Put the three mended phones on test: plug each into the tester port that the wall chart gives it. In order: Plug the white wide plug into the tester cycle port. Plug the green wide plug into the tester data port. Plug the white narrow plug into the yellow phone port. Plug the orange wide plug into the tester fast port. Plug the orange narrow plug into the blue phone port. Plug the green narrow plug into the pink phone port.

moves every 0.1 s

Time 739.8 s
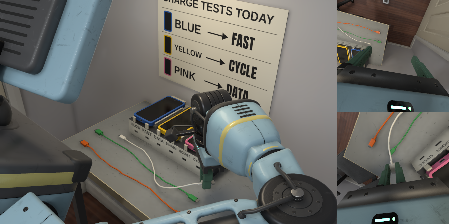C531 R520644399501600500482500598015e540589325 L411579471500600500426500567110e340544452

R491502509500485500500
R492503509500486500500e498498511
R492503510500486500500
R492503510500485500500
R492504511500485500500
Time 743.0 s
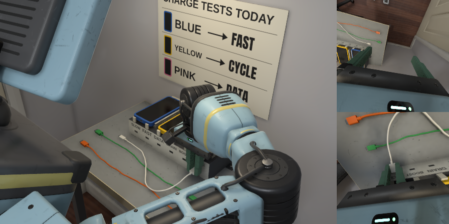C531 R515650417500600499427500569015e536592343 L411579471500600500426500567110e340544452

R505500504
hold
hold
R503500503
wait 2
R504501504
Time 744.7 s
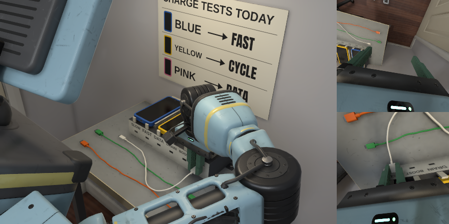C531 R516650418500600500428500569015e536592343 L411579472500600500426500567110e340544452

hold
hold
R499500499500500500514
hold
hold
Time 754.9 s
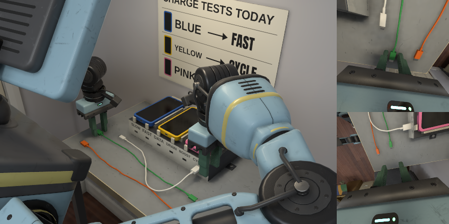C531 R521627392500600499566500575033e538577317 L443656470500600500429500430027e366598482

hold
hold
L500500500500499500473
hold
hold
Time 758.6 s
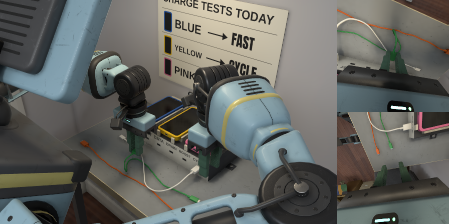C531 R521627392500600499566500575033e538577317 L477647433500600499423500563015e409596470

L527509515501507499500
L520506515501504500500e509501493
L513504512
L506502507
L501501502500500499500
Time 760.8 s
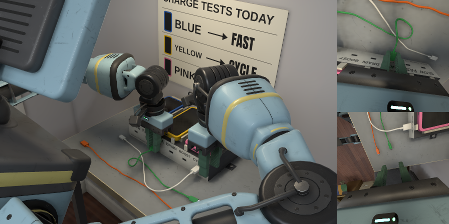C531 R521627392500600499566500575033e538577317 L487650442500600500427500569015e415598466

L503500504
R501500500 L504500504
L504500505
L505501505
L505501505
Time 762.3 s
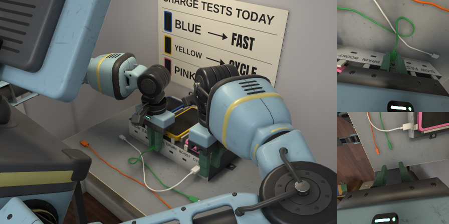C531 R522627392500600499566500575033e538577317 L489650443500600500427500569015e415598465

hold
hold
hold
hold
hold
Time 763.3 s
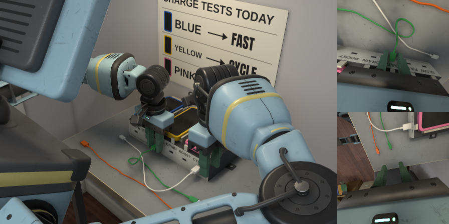C531 R522627392500600499566500575033e538577317 L488650443500600500427500569026e415598466

L500499500
L499492499
L498483498
L493480498500495500500e496487502
L487482498500490501500
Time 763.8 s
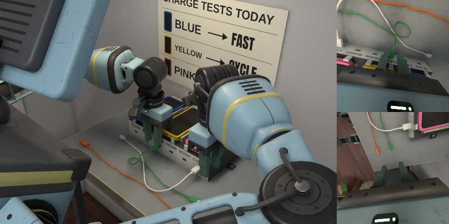C531 R522627392500600499566500575033e538577317 L487644442500600500425500567026e414594466

L486487499500487500500
L487492500500485500500
L488496501499484500500
L489497502499484500503
L489498502500484500500
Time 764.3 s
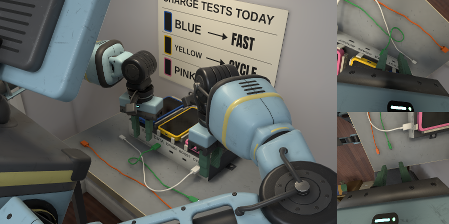C531 R522627392500600499566500575033e538577317 L479640442500600500409501541029e408592470

L489499502500484501495e491495505
L489499503500484501500
L489499504500484500495
L489500506500485500500
L489502508500485500500
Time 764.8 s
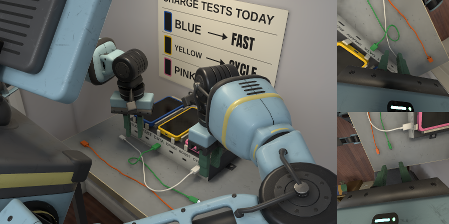C531 R522627392500600499566500575033e538577317 L473640444500600500401500512023e403591473

L489503509500484500500
L489504510500484500500
L489504511500484500500
L489504511500485500503
L489505512500485500500
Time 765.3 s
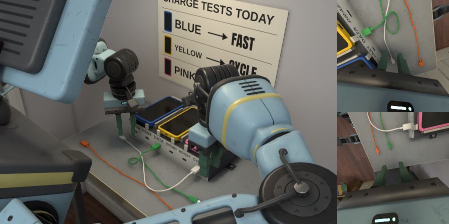C531 R522627392500600499566500575033e538577317 L468641449500600500401500485025e395592476

L490506512500484500496e487500505
L491506512500484500500
L492506512500485500500
L493508512500484501500
L495508513500484500500
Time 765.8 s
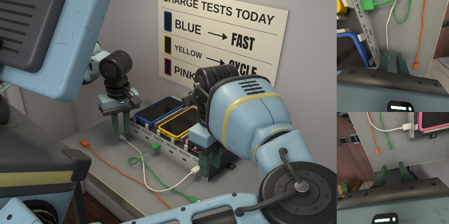C531 R522627392500600499566500575033e538577317 L463645456500600500412500453021e389593478

L498510514500484500500
L499513513500485500500
L500513511500488500500
L501510509500491500500
L501505505
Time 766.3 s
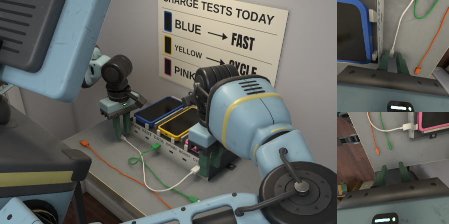C531 R522627392500600499566500575033e538577317 L462651462500600500425500434021e387597479

hold
hold
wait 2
L501502500
L501504500
L500507501500499500500e500499500
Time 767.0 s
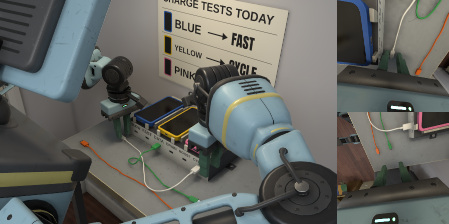C531 R522627392500600499566500575033e538577317 L463653462500600500425500434021e387597479

L500508501
L500507501
L500507500
L500506500
L500505500
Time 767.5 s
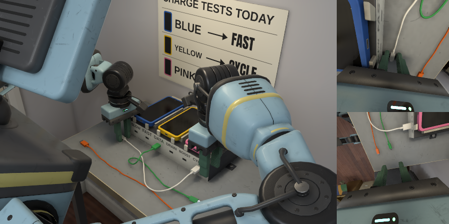C531 R522627392500600499566500575033e538577317 L463656463500600500425500434021e387598479

hold
hold
L500500500500500500479
hold
hold
hold
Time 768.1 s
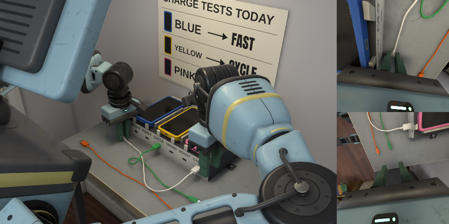C531 R522627392500600499566500575033e538577317 L463657463500600500425500434011e387598479

hold
hold
L499493499500501500500
L499484498500503500500
L500478494500506500500
L500477490500510500500
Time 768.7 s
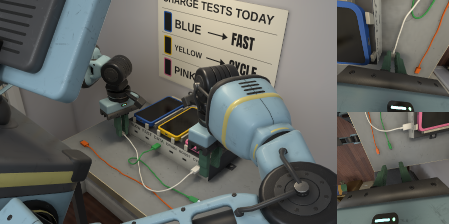C531 R522627392500600499566500575033e538577317 L462651461500600500422500437011e387596479

L502481488500513500500
L503488487500515501500
L503492486500515501500
L503492486500515500500
L504493486500515500500e507494497
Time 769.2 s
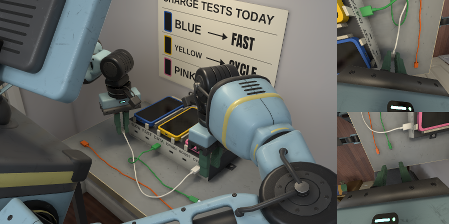C531 R522627392500600499566500575033e538577317 L464643454500600500407500463011e391593478

L504494486500515500500
L504496486500515500500
L504496487500515500500
L505496488500515500500
L506495487500515500500
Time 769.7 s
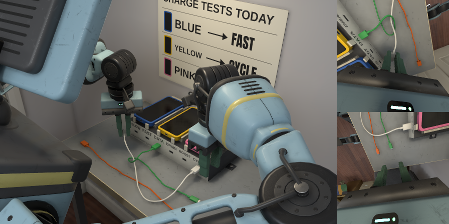C531 R522627392500600499566500575033e538577317 L467641447500600501400500491011e395591476

L507495487500515500500
L508495488500515500500
L510495489500515500500
L511495489499515500500e512495493
L511495489500515500500
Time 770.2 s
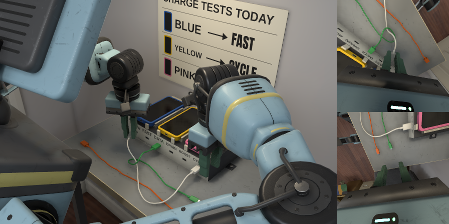C531 R522626392500600499566500575033e538577317 L472638440500600500402500520011e402590473

L511496490500515499500
L512498490500515500500
L512498491500514500500
L513499491500514500500
L514500492500515500500
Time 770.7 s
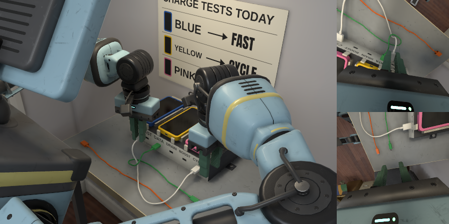C531 R522627392500600499566500575033e538577317 L479637435500600500412500547011e409590469

L515501493500515500500
L518502495500515499500
L522503500500514499500
L523504505500512500500
L519503508500508500500
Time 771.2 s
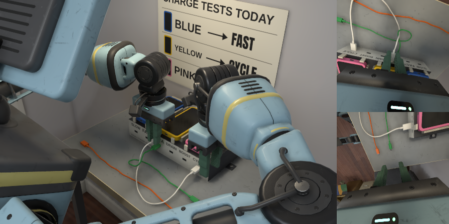C531 R522627392500600499566500575033e538577317 L489638435500600500426500567011e417591463

L514502509
L507500506
hold
hold
hold
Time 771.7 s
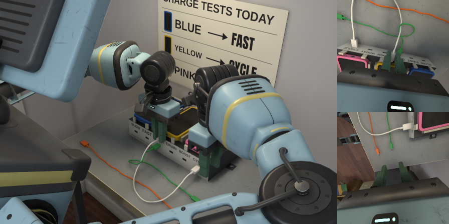C531 R522627392500600499566500575033e538577317 L492638437500600500427500568011e419592462

L501500501
L501500502
L501500502
L501500502
L502500501
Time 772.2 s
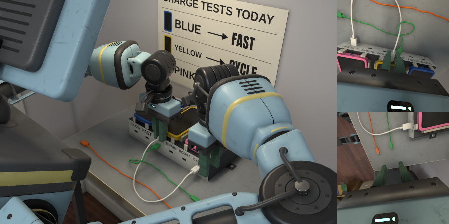C531 R522627392500600499566500575033e538577317 L492638438500600500427500568011e419592461

L502500501
L502500502
L502500502
hold
hold
L502500502
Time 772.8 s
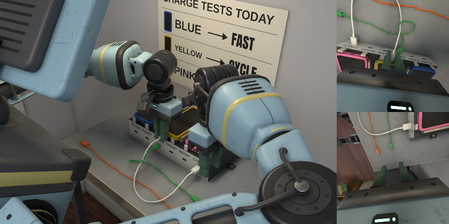C531 R521627392500600499566500575033e538577317 L493638439500600500427500568011e420592461

L503500503
L503500503
L503500504
L504500504
L504501505
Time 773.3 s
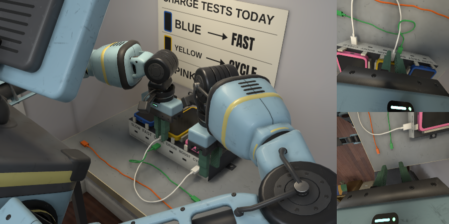C531 R521626392500600499566500575033e538577317 L494638439500600499427500569011e421592460

L504501505501500499500
hold
hold
hold
L503501503
L504501504
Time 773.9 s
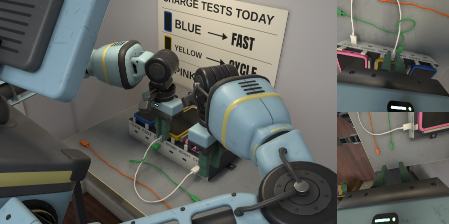C531 R521626392500600499566500575033e538577317 L494638440500600500427500569011e421592460

hold
L504501504
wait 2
L503501502
L501501501e499496501
L500501499
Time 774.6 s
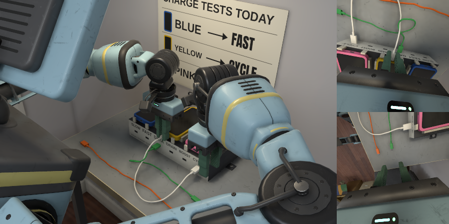C531 R521626392500600499566500575033e538577317 L494638440500600500427500568011e421592460

L499500499
L498500498
hold
hold
L499500499500500500515
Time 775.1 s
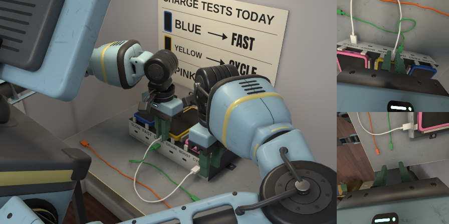C531 R522627392500600499566500575033e538577317 L494638440501600501427500568011e420591461

L499500499500500500510
hold
hold
hold
hold
L499490499
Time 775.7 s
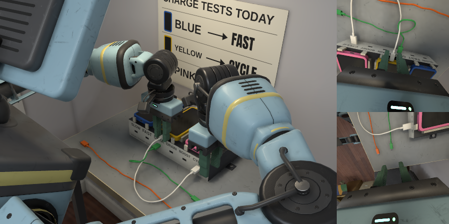C531 R522627392500600499566500575033e538577317 L494638439501600501427500568021e420591461

L497481498500499500505
L489481499500494500500
L481487501500487501500
L479492502500484500500
L480496502500484500507
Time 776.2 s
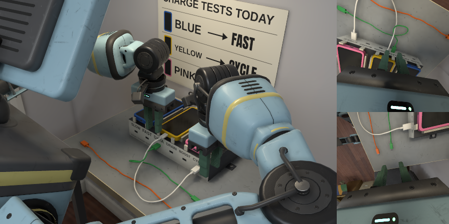C531 R522627392500600499566500575033e538577317 L488631439500600501419500558021e415587464

L480498502499484500500e484495511
L480499503499484501500
L478500504500484501500
L477501505500483500500
L477502506500483500500
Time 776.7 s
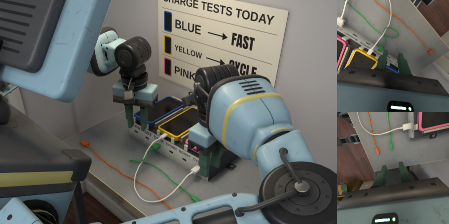C531 R522627392500600499566500575033e538577317 L475630441500600501404500528028e405586470

L477503507500484500503
L477504508500484500500
L476504509500484500500
L477505509499484501500
L477506509499484501500e478500508
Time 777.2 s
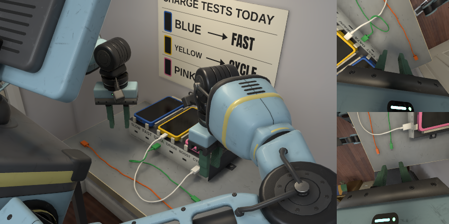C531 R522627392500600499566500575033e538577317 L462632445500600500400500497031e393587476

L477507509500484500500
L477507509500483500506
L477509509500483500500
L478511510500484501500
L478511509500484501497
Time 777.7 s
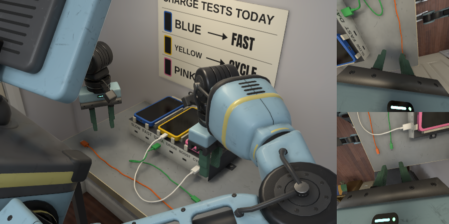C531 R522627392500600499566500575033e538577317 L451636449500600500405500469037e379589480

L478511507500484500500
L479512507500484500500
L480514507500484500500
L481518507500484500500
L482520506500484500500e481506501
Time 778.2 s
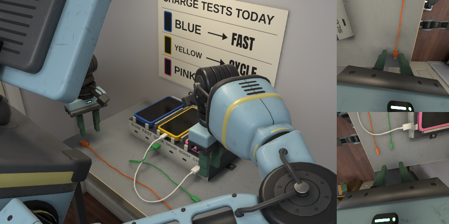C531 R522627392500600499566500575033e538577317 L440643453500600500419500442034e367593482

L485517504500487500500
L490512503500492500500
L495507501500496500500
hold
L500500500
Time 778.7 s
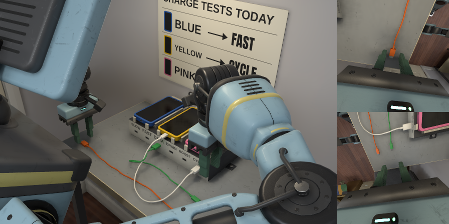C531 R522627392500600499566500575033e538577317 L434650455500600500430500429034e362595482

hold
L500501501500500500503
L501503501
L501506500500500501493
L501510500
L500513501500500500490
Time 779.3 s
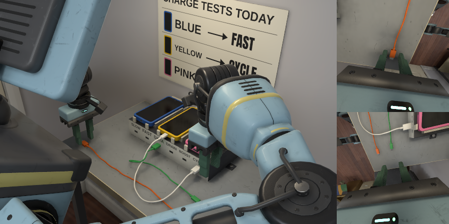C531 R522627392500600499566500575033e538577317 L434653455499600500430500428030e362596482

L499511500
L499507500
L500503500
hold
hold
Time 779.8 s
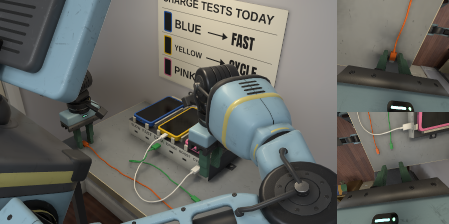C531 R522627392500600499566500575033e538577317 L434656455499600500430500429027e362598482

L500500500500500500473
hold
hold
hold
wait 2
R494504498
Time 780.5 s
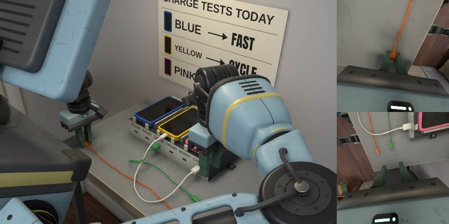C531 R522627392500600499566500575033e538577317 L434656455499600500430500429015e362598482

R488508496500501500500
R484512495500502500500
R482515494500502501503
R481518494500502501500
R483520494500502500494
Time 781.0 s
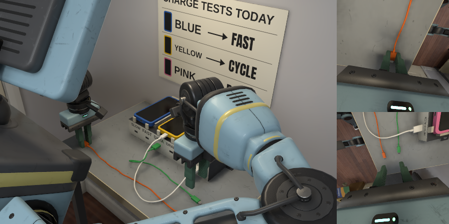C531 R514633389500600499568501573036e539579316 L434656455500600500430500429015e362598482

R485522494
R487522494
R488524495e502506501
R490525496500501500500
R494521497
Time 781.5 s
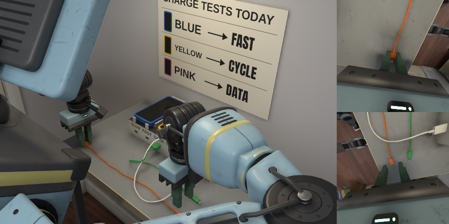C531 R506646386500600499570500572030e540583317 L434656455500600500430500428015e362598482

R497515497500500501503
R499507499
R499502500500500500496
hold
hold
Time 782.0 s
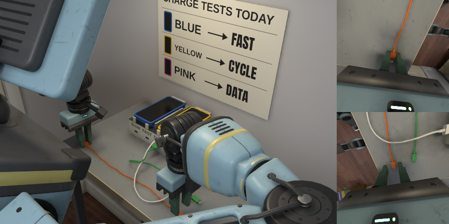C531 R505650385500600499570501571028e540585317 L434656455499600500430500429015e362598482

hold
hold
R501503500
R501507500501501500500
R500511500501501500503
R500513500500500500495
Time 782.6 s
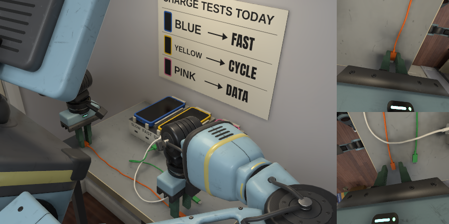C531 R505654385500600500571500571031e540587317 L434656455499600500430500429015e362598482

R500512500
R500508500
R500504500
hold
hold
R500500500500500500477
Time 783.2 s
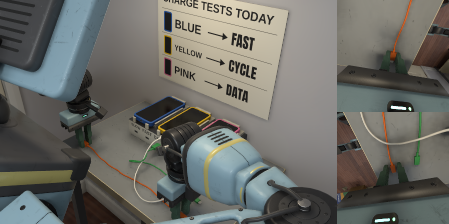C531 R505657386500600500570500571023e541589318 L434656455500600500430500429015e362598482

hold
hold
hold
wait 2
R497497499500501500500 L500498499
R493493497 L499496499500501500500
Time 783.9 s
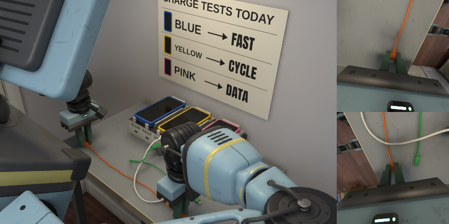C531 R505656385500600500571500571011e541588318 L434656455499600500430500428015e362598482

R489492494500502499500e499492499 L497495498500502500500
R486493491500503500500 L495494498499502500500
R483494490500504500500 L494494499499503500500
R483495490500504500500 L493495499500504500500
R483496491500504500500 L492496498500504500500
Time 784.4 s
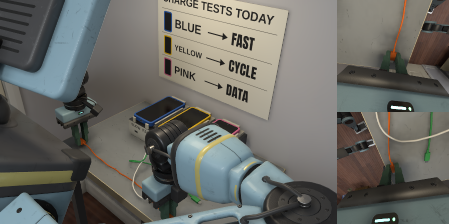C531 R497653381500600500575500567011e540586317 L431653454500600500427499432015e359597482

R483497491500504500500 L492497498500504500500
R482498490500503500500e499494503 L492498499500504500500
R483499490500503501500 L492498499500504500500
R487500492500503501500 L494499500500504500500
R491501494499502500500 L496499500
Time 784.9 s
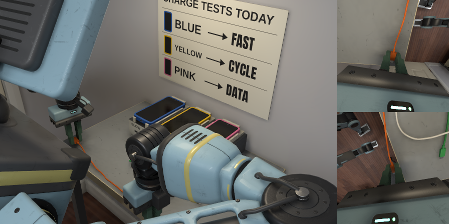C531 R489652376500600500579500562011e540584319 L427652453500600500422500438015e355597481

R495500497 L498499499
hold
L500500500
hold
L501499500500501500500
R501496501500499500500 L504494499500503500500
